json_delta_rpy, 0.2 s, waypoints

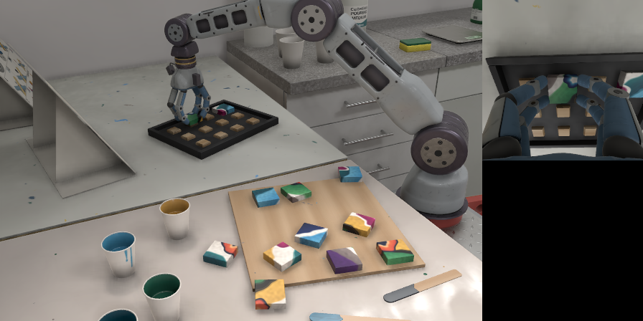R 817 -474 937, 1 -1 -100, -91 -41 0, 44, tips 18 -30 146, 18 30 146, -18 30 146, -18 -30 146. Camera 1116 843 1484, -29 -84 -47, -94 34 -5

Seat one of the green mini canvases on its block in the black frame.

{"arm": {"position": {"x": 0.4, "y": 0.5, "z": -13.3}, "grip": 0.23, "thumb": {"thumb_x": 0.0, "thumb_y": 3.2, "thumb_z": -1.0}, "index": {"index_x": 0.0, "index_y": -5.5, "index_z": -1.4}, "middle": {"middle_x": 0.0, "middle_y": -6.6, "middle_z": -1.4}, "ring": {"ring_x": 0.0, "ring_y": 5.9, "ring_z": -1.3}}}
